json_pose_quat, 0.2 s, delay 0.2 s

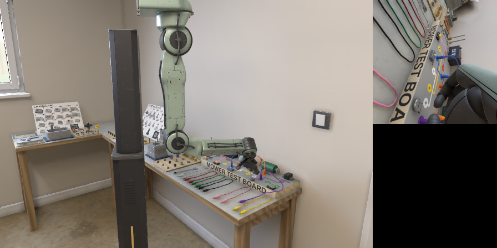R 517 159 88, 60 10 -80, -16 99 -1, 4, tips 22 39 129, 24 73 131, 8 52 89, -14 48 80. Base. Camera -58 -1091 671, 16 96 -23, 99 -16 0
{"arm": {"position": [0.517, 0.159, 0.088], "rotation": [0.319, -0.079, 0.944, 0.024], "gripper": 0.004, "thumb": [0.022, 0.039, 0.129], "index": [0.024, 0.073, 0.131], "middle": [0.008, 0.052, 0.089], "ring": [-0.014, 0.048, 0.080]}, "base": [0.000, 0.000, 0.000]}

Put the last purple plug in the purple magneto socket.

{"arm": {"position": [0.478, 0.112, 0.079], "rotation": [0.106, -0.103, 0.989, 0.003], "index": [0.024, 0.073, 0.130], "middle": [0.008, 0.053, 0.089]}}
